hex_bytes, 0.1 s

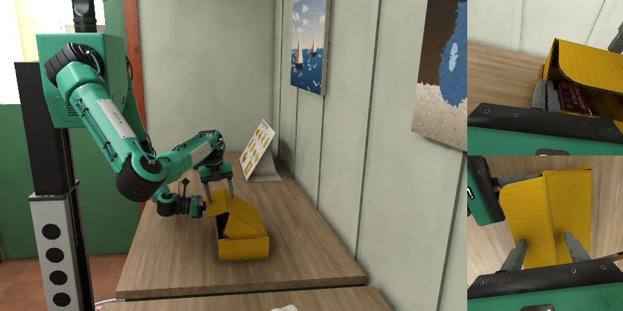R -48 490 1198, 17 99 2, 98 -17 10, 68. L -50 570 1295, 99 10 12, 12 -4 -99, 2. Base. Camera 668, 0 27 96, 100 1 0

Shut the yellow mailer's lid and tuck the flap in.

80080080080080080062D800800800800800800E01800800800
